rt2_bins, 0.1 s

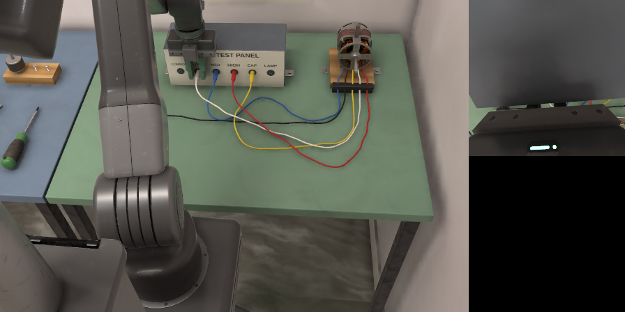R 605 34 857, 0 0 -100, 2 -100 0, 20. Camera -327 -226 1699, 62 12 -77, 12 -99 -6

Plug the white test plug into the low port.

0 128 128 128 128 128 128 189
